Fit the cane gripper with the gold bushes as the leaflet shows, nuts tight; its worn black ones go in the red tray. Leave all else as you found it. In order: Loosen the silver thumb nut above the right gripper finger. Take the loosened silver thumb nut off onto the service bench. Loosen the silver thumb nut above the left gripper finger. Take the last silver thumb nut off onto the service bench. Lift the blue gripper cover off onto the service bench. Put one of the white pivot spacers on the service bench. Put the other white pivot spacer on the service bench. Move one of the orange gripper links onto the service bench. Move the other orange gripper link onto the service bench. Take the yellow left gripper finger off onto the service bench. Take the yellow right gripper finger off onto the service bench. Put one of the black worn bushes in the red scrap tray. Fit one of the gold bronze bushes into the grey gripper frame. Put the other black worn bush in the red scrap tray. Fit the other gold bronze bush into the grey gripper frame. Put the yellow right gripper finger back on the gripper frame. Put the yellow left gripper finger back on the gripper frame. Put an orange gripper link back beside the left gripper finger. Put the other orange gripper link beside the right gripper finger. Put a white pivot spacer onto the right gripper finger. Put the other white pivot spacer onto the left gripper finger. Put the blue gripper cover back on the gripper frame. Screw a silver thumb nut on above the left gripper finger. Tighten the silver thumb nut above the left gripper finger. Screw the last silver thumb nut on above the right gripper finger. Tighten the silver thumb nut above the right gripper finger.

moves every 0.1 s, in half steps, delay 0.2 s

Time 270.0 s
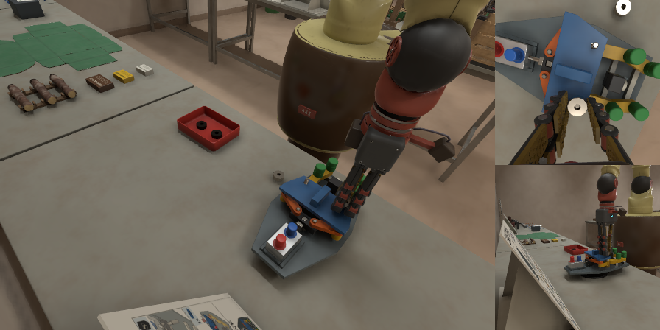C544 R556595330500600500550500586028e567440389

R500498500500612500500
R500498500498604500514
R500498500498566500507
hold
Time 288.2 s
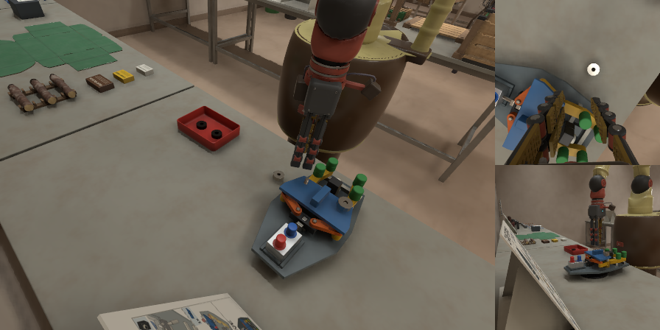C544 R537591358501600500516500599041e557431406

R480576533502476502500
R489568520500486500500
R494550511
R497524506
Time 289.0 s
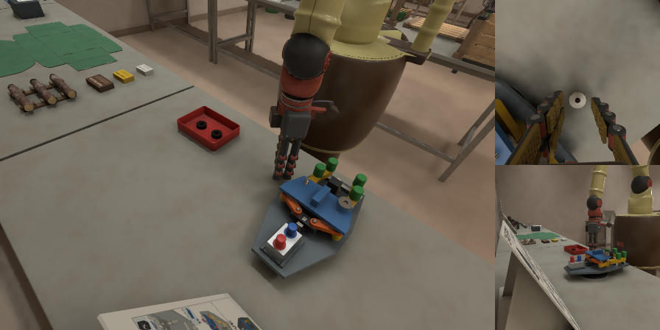C544 R530612368500600500491500600041e546444399

hold
hold
R500498500
hold
hold
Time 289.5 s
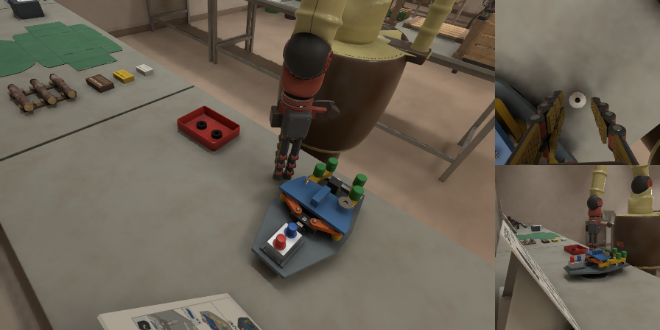C544 R530611368500600500491500600041e546444399

R500496502
hold
R499504504
R499520504
R499526504
R499520504
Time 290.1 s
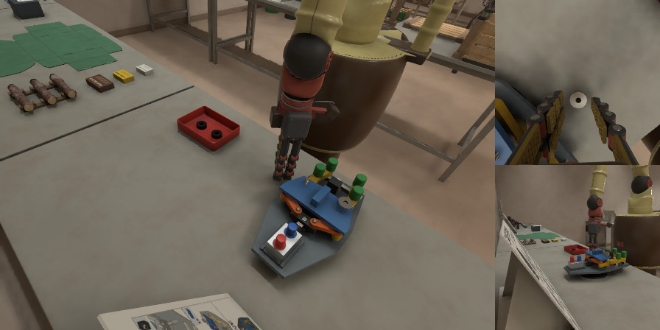C544 R530612367500600500491500600041e546444398

R502512502
R502508502
R500504502
hold
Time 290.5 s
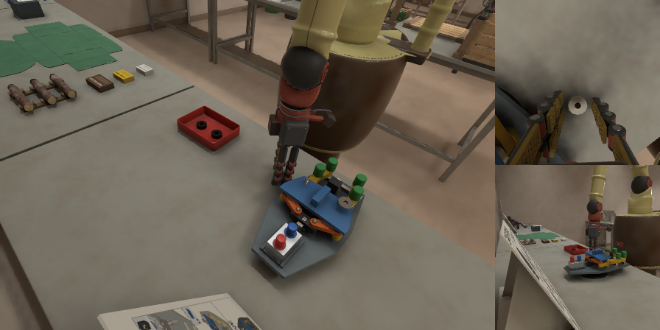C544 R530617368500600500491500600041e545448395

hold
R499496504500500500476
hold
hold
hold
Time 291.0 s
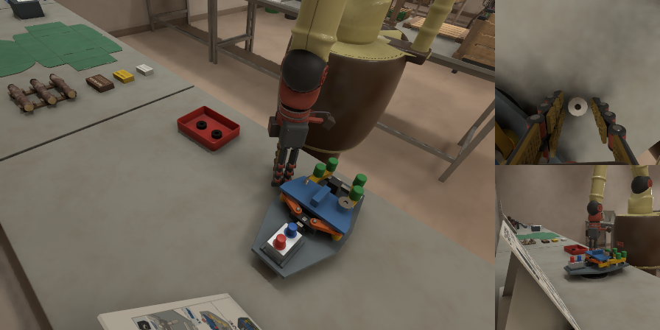C544 R530618368500600500491500600041e544449395

hold
hold
hold
hold
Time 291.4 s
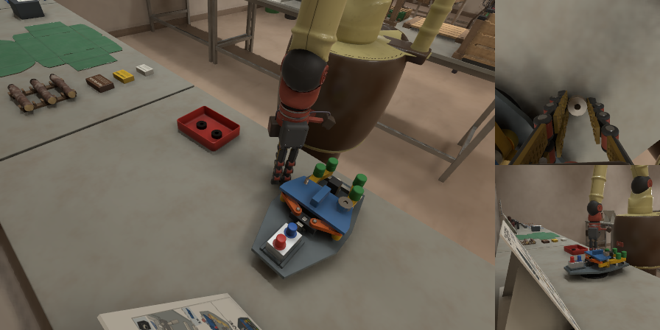C544 R530618368500600500491500600029e544449395

hold
hold
R500492502
R500482500
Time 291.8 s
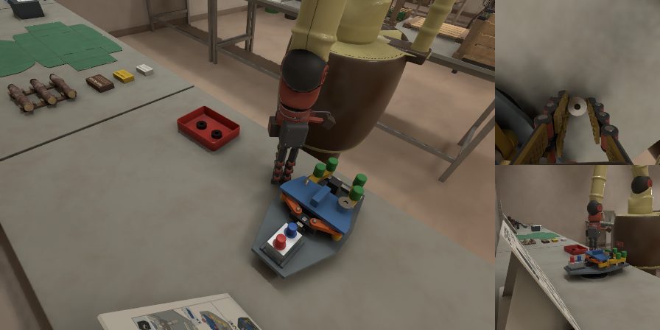C544 R530618368500600500491500600028e544449395

R502456498498498500500
R503430496498494500500
R506410487500484500500
R512408478502476500500
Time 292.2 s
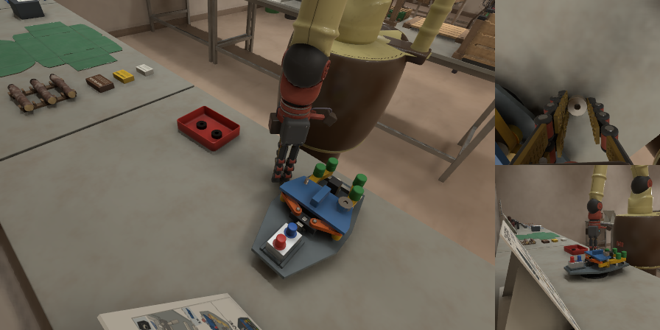C544 R530614367500600500491500600028e546446397

R513422468502470498500
R514442464502466498500
R515458460500464498500
R516468462500464500500
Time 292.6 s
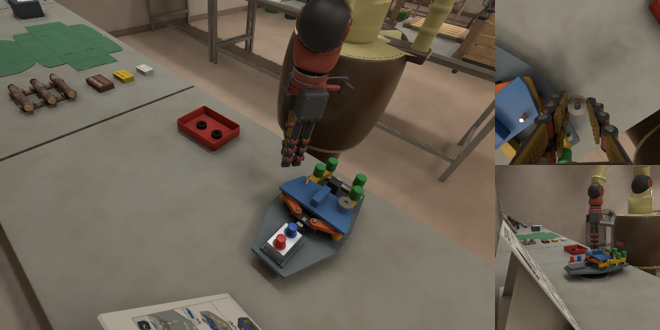C544 R532596363500600500475500597028e553434405

R516478464500464500500
R516484462498464500500
R516492464498466498500
R516498466498468498500
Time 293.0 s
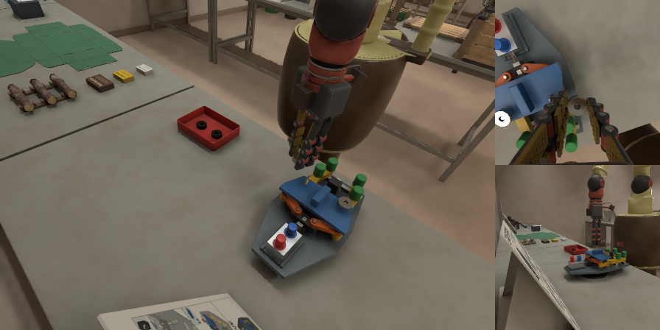C544 R536589354500600501450499586028e557431405

R512504474500474500500
R507506481500480500500
R505502493498490500500
R502498500
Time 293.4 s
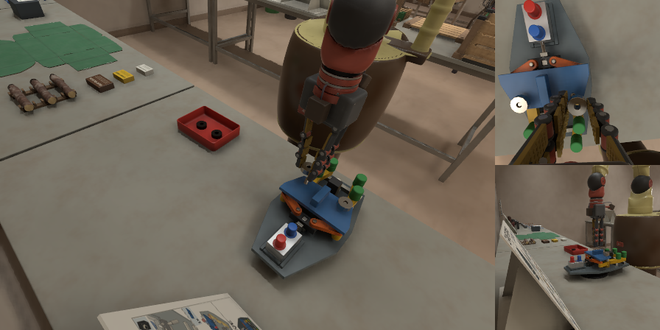C544 R539589346500600501431500572028e559433400

hold
hold
hold
hold
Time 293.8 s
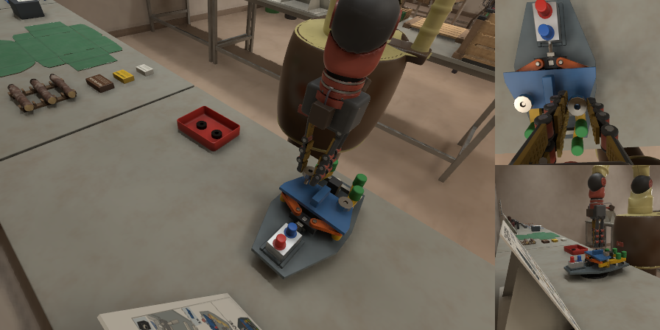C544 R540590345500600500428500569028e559434400

R500500502
R499504504
R499510504
R500512502
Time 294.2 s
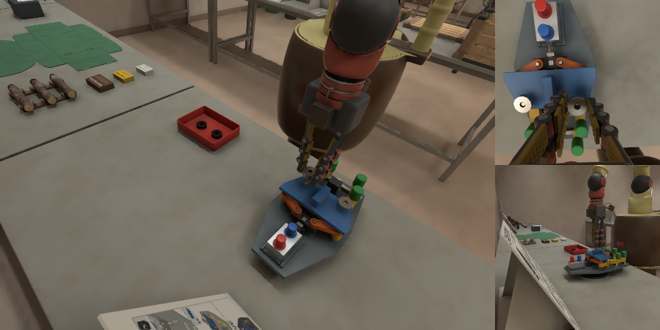C544 R540590345500600500428500569028e559434399

R500508502
R500502502
R499504504
R499506504
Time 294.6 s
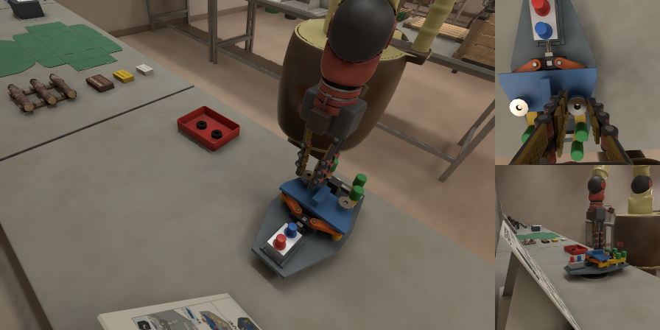C544 R540593345500600500428500569028e558436398

R500504502
hold
hold
R500502502500540500500
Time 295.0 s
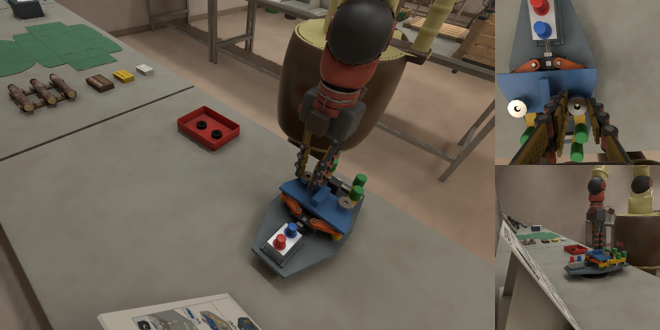C544 R540594345500600500428500569028e558436397

R500502502500580500500
R500502502500594500500
R500500502500596500500
R500500502500596500500
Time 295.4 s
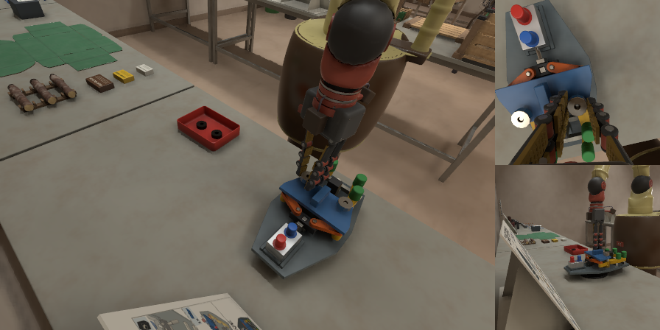C544 R540594345500600500450500587028e558436397

R500500502500598500500
R500500502500598500500
R500498502500596500500
R500498502500596500500
